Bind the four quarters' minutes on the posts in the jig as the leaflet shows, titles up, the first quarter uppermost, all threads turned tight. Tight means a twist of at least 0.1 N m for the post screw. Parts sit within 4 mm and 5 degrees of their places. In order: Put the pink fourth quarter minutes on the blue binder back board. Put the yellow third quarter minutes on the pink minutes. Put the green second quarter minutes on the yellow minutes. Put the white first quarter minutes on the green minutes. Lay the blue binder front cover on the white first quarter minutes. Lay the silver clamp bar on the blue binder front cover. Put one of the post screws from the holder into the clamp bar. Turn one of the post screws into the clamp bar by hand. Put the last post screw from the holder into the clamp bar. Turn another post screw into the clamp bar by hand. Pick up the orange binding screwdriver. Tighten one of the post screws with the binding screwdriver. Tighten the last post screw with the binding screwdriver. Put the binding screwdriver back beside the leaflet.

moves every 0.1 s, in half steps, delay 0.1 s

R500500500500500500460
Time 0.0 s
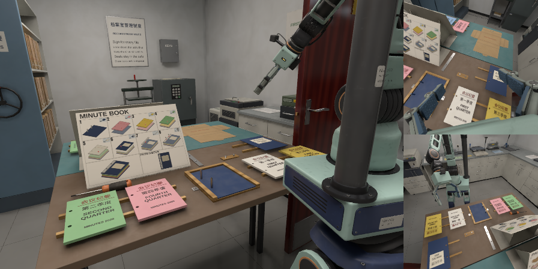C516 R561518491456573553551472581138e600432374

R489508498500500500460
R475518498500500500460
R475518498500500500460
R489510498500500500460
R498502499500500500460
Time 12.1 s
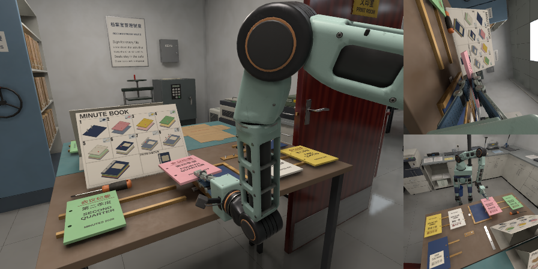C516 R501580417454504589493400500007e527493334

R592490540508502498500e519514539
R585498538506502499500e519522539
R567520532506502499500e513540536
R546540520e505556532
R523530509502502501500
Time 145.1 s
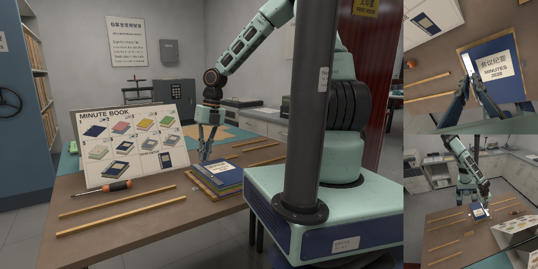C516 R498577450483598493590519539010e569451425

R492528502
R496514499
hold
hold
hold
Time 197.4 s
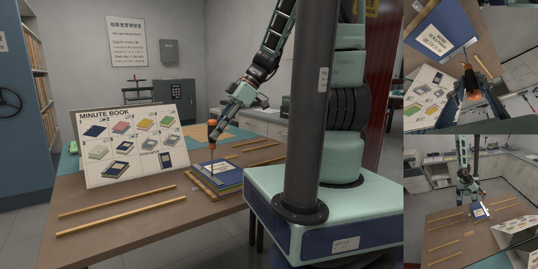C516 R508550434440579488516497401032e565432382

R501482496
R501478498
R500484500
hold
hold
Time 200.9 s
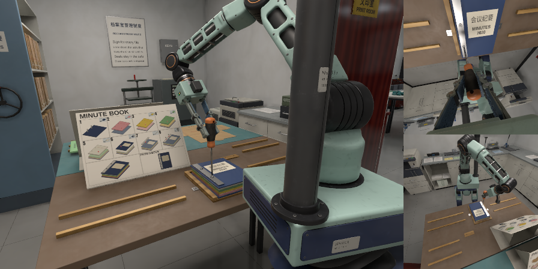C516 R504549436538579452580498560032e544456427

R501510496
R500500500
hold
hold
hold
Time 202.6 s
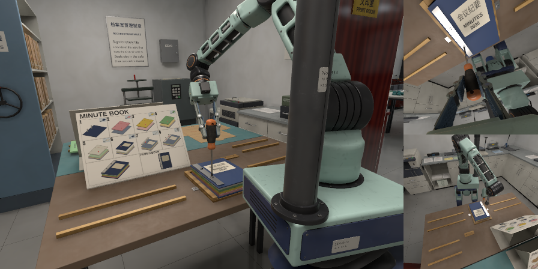C516 R505550435511579440599498516032e553453426

R502504501500536498500
R506504501500536500500
R506504499502536500500
R502504500501536498500
R500504498501536496500
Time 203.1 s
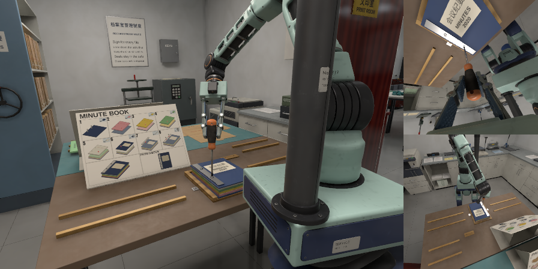C516 R506550436489579439598499481032e560449421

R504504501500538498500
R506504501500538500500
R503504497501536498500
R501504496501536496500
R503504497500536498500
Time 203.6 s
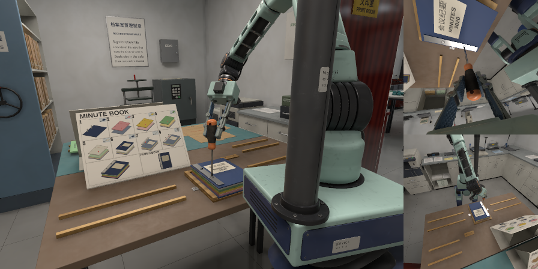C516 R507550435469579447586499448032e565444414

R504506499500536498500
R503504497500536498500
R501504498499536496500
R501504498499536496500
R501506498499536496500
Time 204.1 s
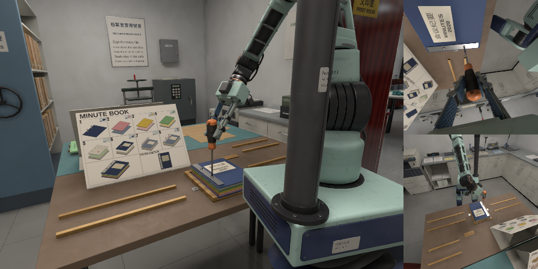C516 R508550435452578460563499422032e568438403

R503506495500536498500
R503504495500538498500
R501504496499536496500
R501504496499536496500
R501504494499536496500
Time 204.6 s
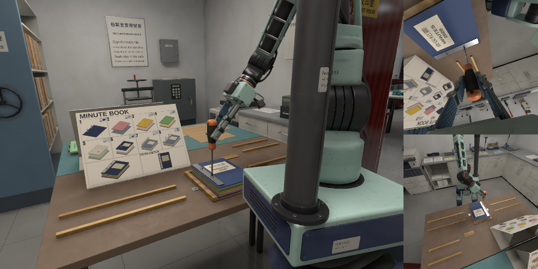C516 R508550434442578478533499406032e567434390

R499506494499536496500
R503506497498526499500
R501506498498512499500
hold
hold
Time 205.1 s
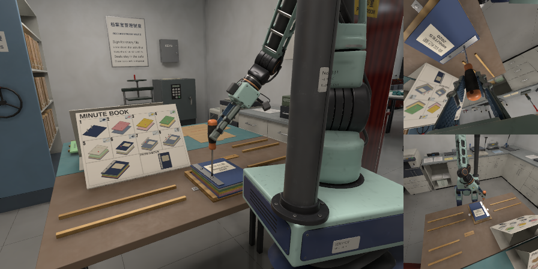C516 R508550433438578492511499401032e565432380

R498504499499492496500
R500502502498486499500
R500498502498486499500
R501492498500488500500
R499482496
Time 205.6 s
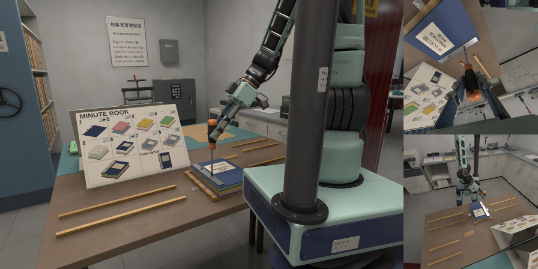C516 R508550434440579486520498402032e566433383

R500478498
R500484500
hold
hold
hold
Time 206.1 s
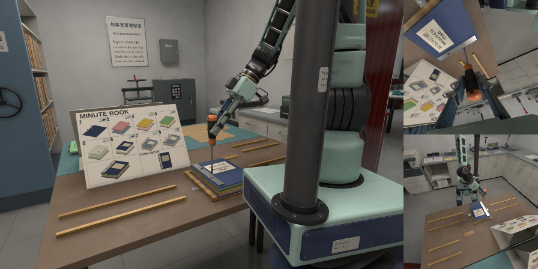C516 R508546433440579485521498402032e565432380

R496498501500472500500
R494498501500444500500
R495498505498434500500
R494498499500434500500
R493498497502436500500
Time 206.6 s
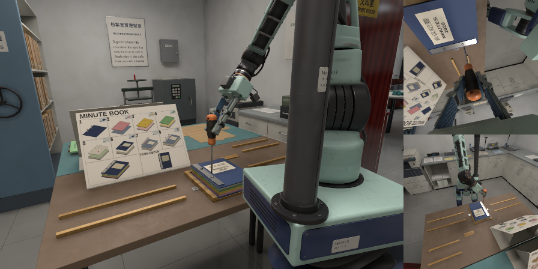C516 R507546434451579463558497419032e567435394

R494498501500436500500
R495498505498436500500
R499500502500436502500
R498500500500436502500
R496500501500436500500
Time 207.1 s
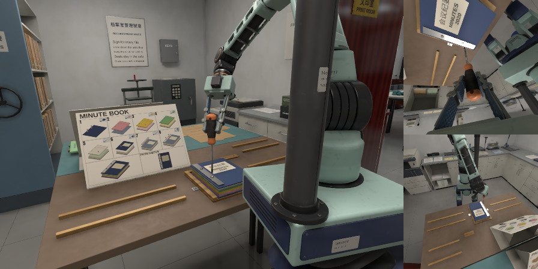C516 R506545434481579441594498467032e564443413

R495500503500436500500
R494500501500434500500
R494502501500434500500
R495502503500436500500
R495502503500436500500
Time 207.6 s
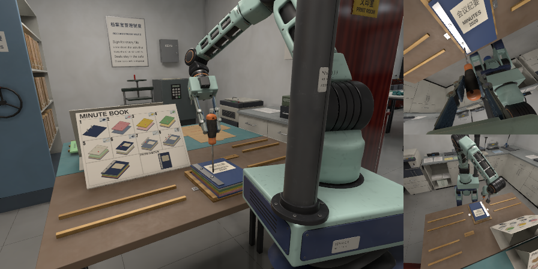C516 R505546435520579441596498529032e554452425

R499502502500440502500
R499502502500462500500
hold
hold
hold
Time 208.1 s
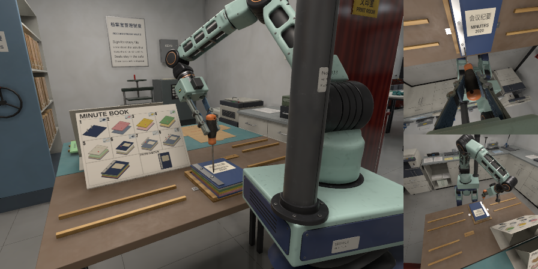C516 R504546436539579452580497560032e546456427

hold
R498504500500500502500
R496506501
R494508499
R494510499
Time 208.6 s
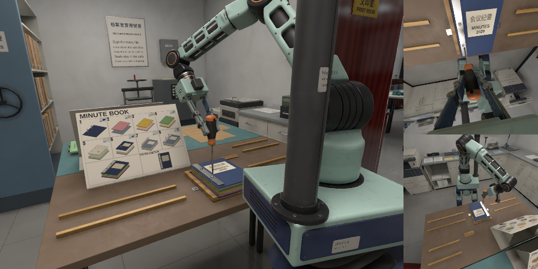C516 R504547436538579452580498560032e546456427

R496510499
R501508498500502502500
R503508497
R503508497
R501510498
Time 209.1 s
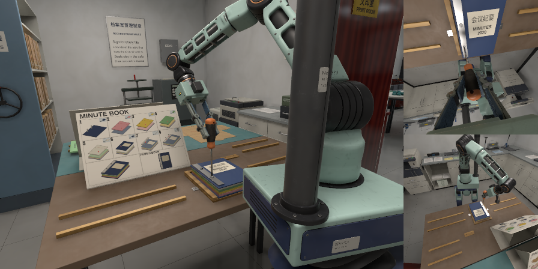C516 R504550435537579452581499559032e546457428

R501510496
R500500500
hold
R499500502
hold
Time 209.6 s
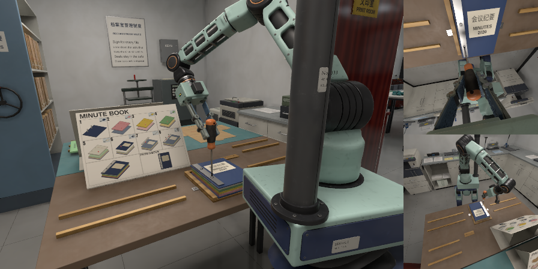C516 R504550435537579451581499559031e546457428

hold
hold
R499500502500506500500
R501502504500520500500
R505504503500532502500
R504504501502536501500
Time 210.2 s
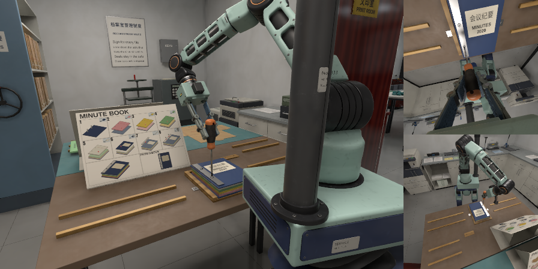C516 R504550435532579447586499551031e546457429

R502504501502536500500
R502504500502536500500
R502504501502538500500
R502502500502538500500
R505504503500536500500
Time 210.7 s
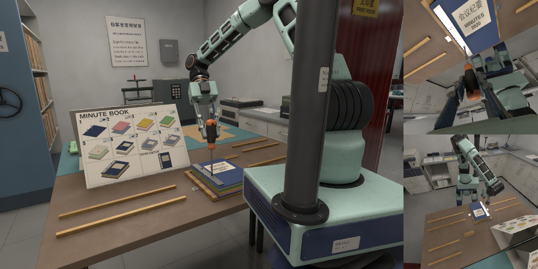C516 R505550435512579440598499518031e554454427

R505504503500536500500
R504504501500538500500
R502504500501538498500
R502504500501538498500
R502504500501538498500
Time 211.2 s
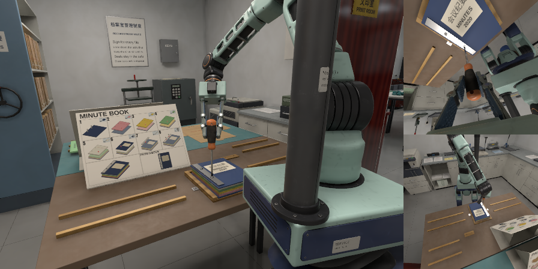C516 R506550435489579439598499481031e562449422

R504504499502538500500
R505504497502538500500
R501504498501540498500
R504506501500538498500
R504504499500538498500
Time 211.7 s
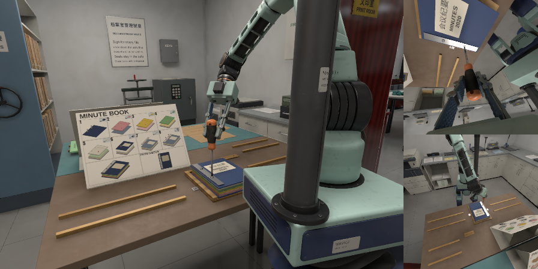C516 R507550435469579447586500449031e567443413

R504504499500538498500
R501504498501538496500
R501506496501540496500
R502506500499540496500
R505506497500538498500
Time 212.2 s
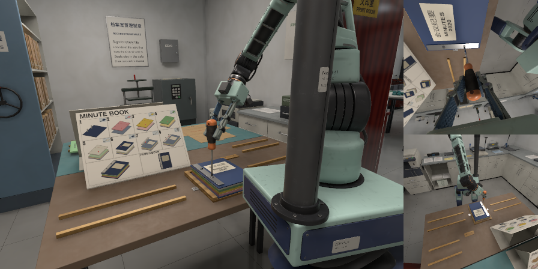C516 R507550434453579459566500425031e569439404

R501504498499538496500
R503504497499540496500
R501504496499540496500
R501504496499540496500
R501506496499538496500
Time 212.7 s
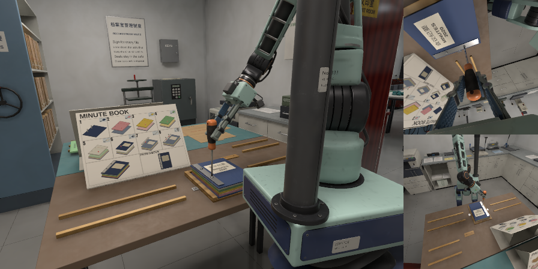C516 R508550434442578477536500407031e568434392

R501506498497538497500
R501506498497534497500
R501506496499520496500
hold
hold
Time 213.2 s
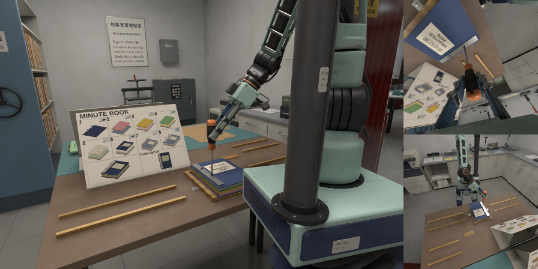C516 R508550433439578492513500401031e565432380

R502504500498496499500
R502502501498488499500
R502498500500486498500
R501492498500490498500
R500482498500494498500
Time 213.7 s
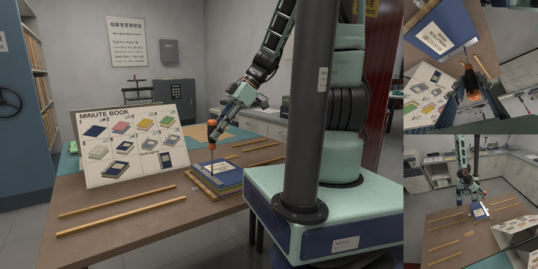C516 R508550433440579487521499402031e566432382

R498476500
hold
R500496500
R500500500
hold
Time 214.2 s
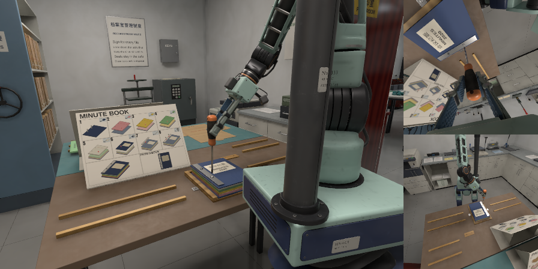C516 R508546433440579486522499402031e565432380

R498500500500496500500
R492498510500472500500
R486496520500446500500
R484496526500434500500
R484496526500432502500
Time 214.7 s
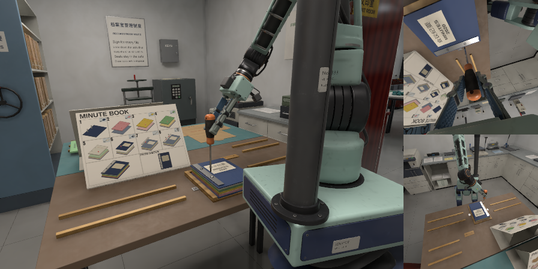C516 R506546436447579470548498412031e567434391

R483498524500434502500
R485498524500434502500
R483498524500434500500
R481500525500434500500
R481500525500434500500
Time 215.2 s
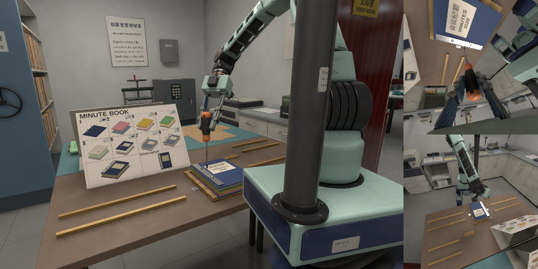C516 R502545443476579443591498458031e565447418

R484500526500434500500
R484502526500434500500
R485502524500432502500
R486502526500432502500
R485502524500438500500
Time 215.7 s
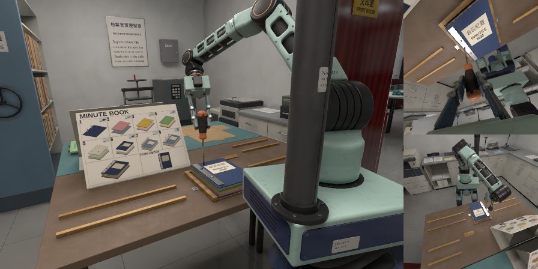C516 R497545451514579440598498521031e550463435

R491502514500460500500
hold
R502498500
R500498500
hold
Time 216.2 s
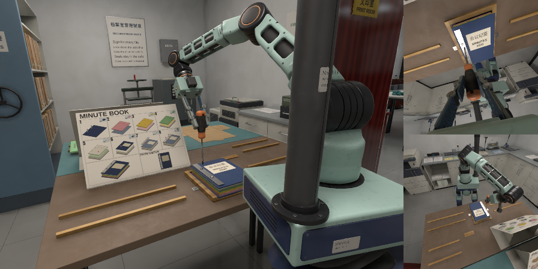C516 R496546453528579445590498543031e542469438

R496502501
R495504503
R493506504
R494506501
R496508501
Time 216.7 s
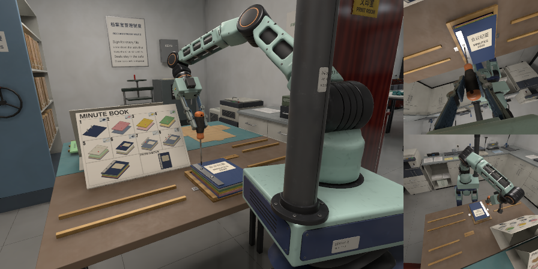C516 R494547454528579445590498543031e541471438

R500508498
R501510498
R501508496
R501510496
R501510496
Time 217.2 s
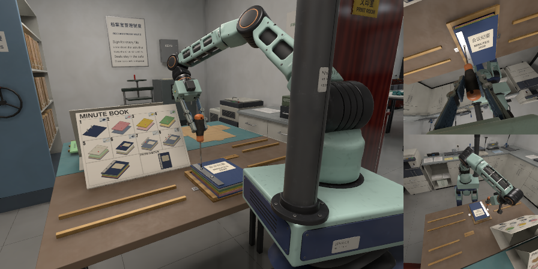C516 R495549453528579445590498543031e541471438

R501508498
R500500500
hold
hold
hold
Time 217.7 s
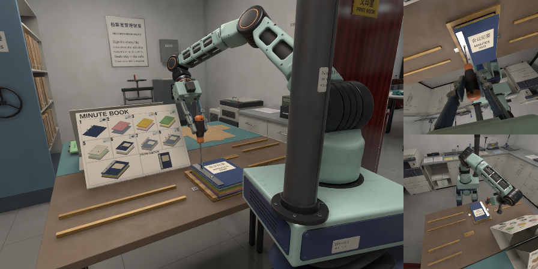C516 R495550453528579445590498543031e541471439

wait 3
R500502500500510500500
R502502501500524500500
R503504503498534500500
R503504503498536500500
R500504502500536498500
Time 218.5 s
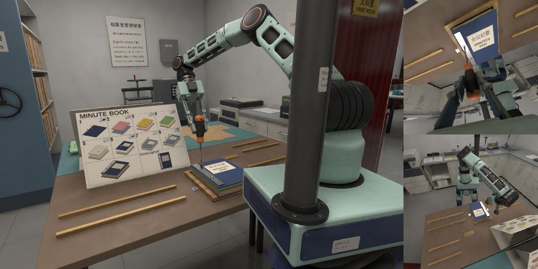C516 R495550453519578441596499529031e544470439

R500504500501538498500
R501504498502538500500
R506504501500536502500
R502504501500536500500
R500504502500536498500
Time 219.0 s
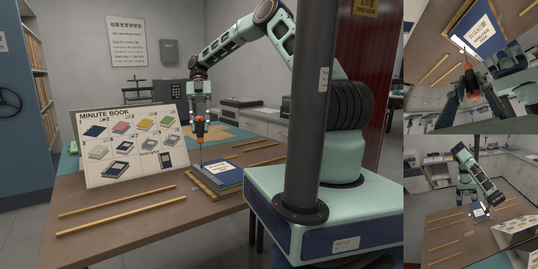C516 R496550453498578438600499494031e554465437

R500504500501536498500
R504504499502536500500
R504504499502536500500
R504506501500536500500
R501506498501536498500
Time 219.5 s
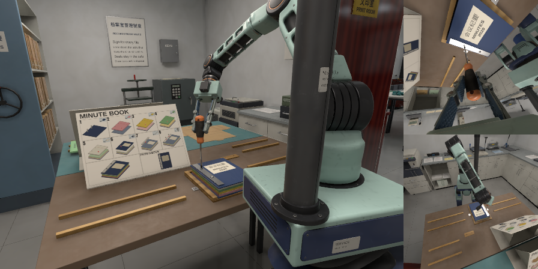C516 R497550453476578442592498460031e562458432

R501506498501538498500
R501504498501536498500
R504506501500536498500
R504506501500536498500
R504506499500536498500
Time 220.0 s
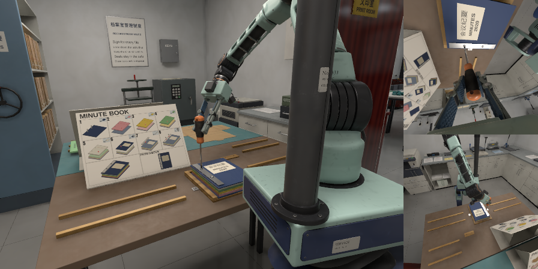C516 R497550453456578455570498429031e569449421

R500504498501538496500
R501504496501538496500
R503506495501536498500
R503506497500536498500
R501504498499536496500
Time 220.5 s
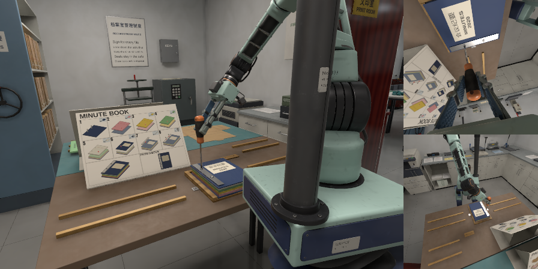C516 R498550452444578471545499411031e571443412

R501504498499536496500
R501506498499536496500
R502506500497538497500
R501506496499538496500
R501504496499536496500
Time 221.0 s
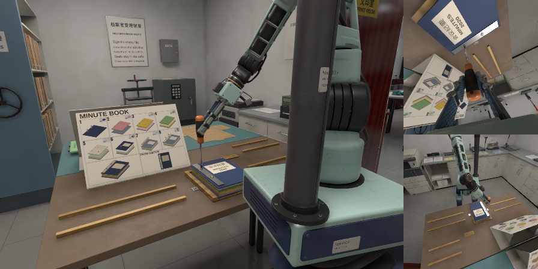C516 R498550452438578491512498401031e570437399

R501504496499528496500
hold
hold
hold
R500504498500494498500
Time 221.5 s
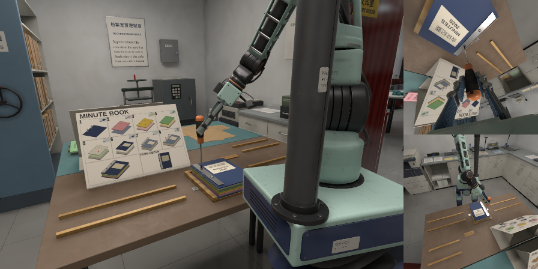C516 R498550451438578503493498400031e568434392

R500502498500486498500
R500498502498486499500
R500492502498488499500
R500482498
R500476498
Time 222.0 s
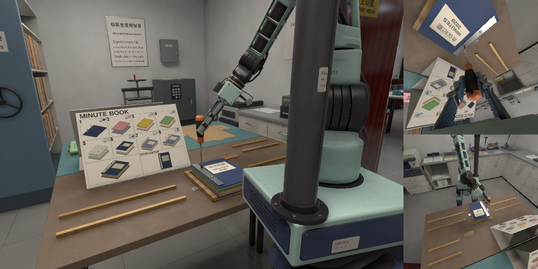C516 R498550452438579496502497400031e569435395

hold
R500494500
hold
hold
R498498500500472502500
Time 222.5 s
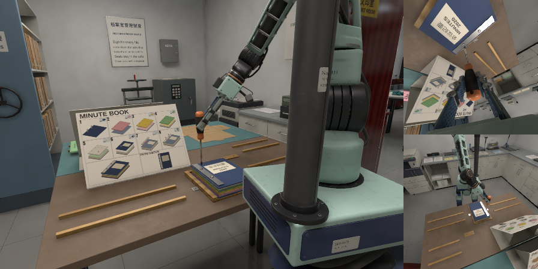C516 R498546451439579496503498400031e568435392

R497498503500444502500
R497500503500436500500
R496498501500434500500
R498496500500434502500
R499500502500436502500
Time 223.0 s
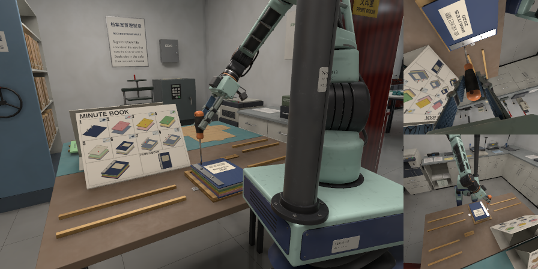C516 R497545451448579466552498415031e570444414

R498500500500436502500
R494500501500436500500
R497500503500436500500
R497500503500436500500
R498500500500436502500
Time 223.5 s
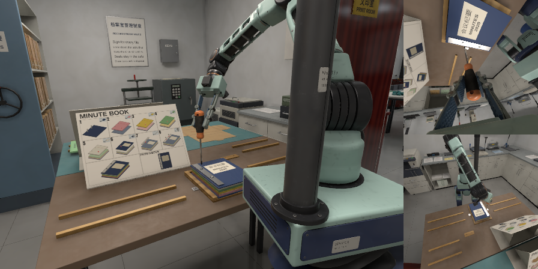C516 R497545452474578444590498456031e565454428

R498502500500436502500
R497502503500434500500
R499502502500434500500
R499502502500434500500
R499502502500440500500
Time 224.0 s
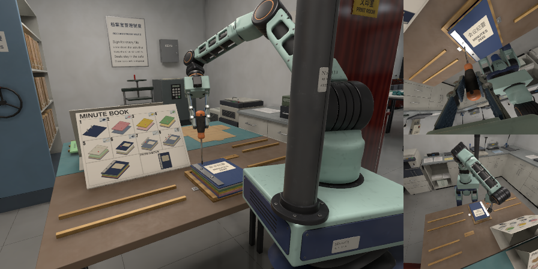C516 R496546453511578439599499516031e551466438

R496502501500462500500
R500500500
hold
hold
R498500499
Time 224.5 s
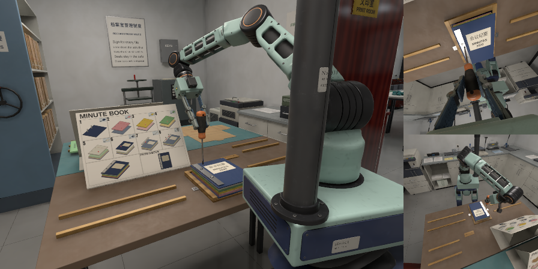C516 R496546453528578445590499544031e543470439

R496504499
R493506504498500499500
R493508504
R492508502498502499500
R496508501498502500500
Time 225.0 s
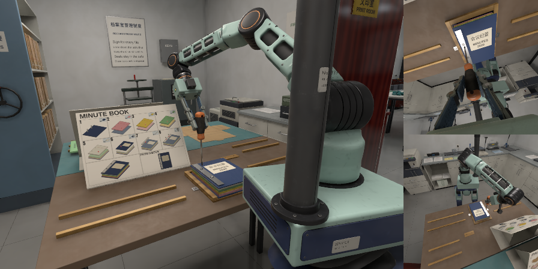C516 R495547454529577444590499544031e541473440

R498508500
R500508500
R501508498
R501508498
R501508498
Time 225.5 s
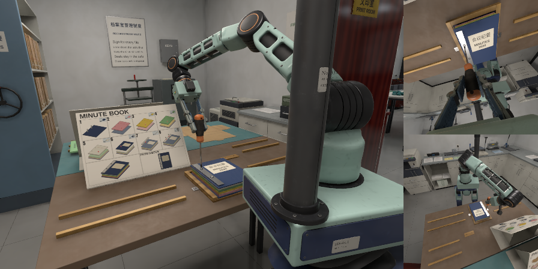C516 R495550453528577443590499543031e541474441

R501510496
R500500500
hold
hold
hold
